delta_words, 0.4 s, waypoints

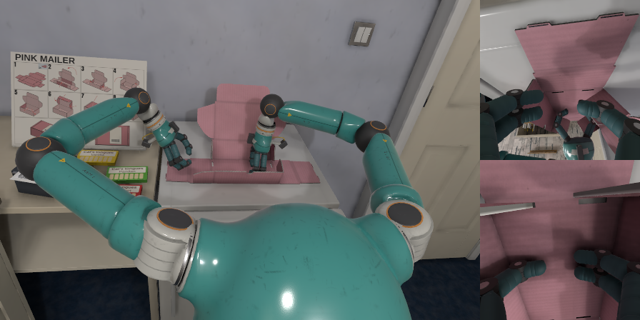R 111 623 881, -12 99 -6, 11 -4 -99, 33, tips 0 -25 129, 12 24 130, -12 25 131. L -97 569 832, 62 79 3, 3 -6 100, 40, tips 0 29 129, 12 -27 130, -12 -28 130. Base. Camera 627, 6 55 83, 99 -11 0

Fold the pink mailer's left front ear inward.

R right 1 down 9 near 1 tipaway 0 open 6t500497502i500507505m500500501 L left 22 up 4 near 81 tipaway 8 cw 25 tipleft 20t500500500i500500500m500500500 B500500500
